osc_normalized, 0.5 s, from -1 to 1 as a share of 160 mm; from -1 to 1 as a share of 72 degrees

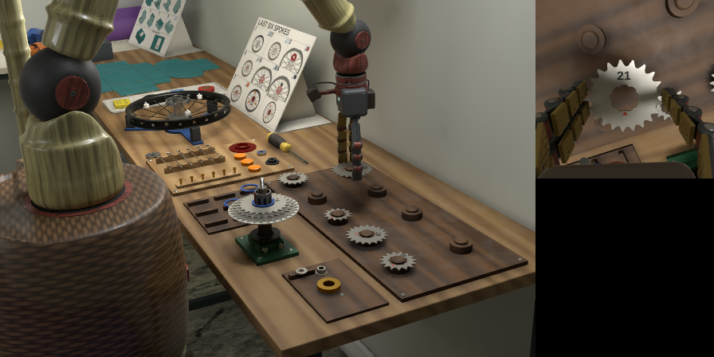R 617 145 906, 1 1 -100, -25 -97 -1, 88. Camera -1 -1190 1487, 28 88 -38, 94 -32 -6

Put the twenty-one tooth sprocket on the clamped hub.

[-0.581, -0.234, 0.305, 0.000, 0.001, 0.123, -0.24]
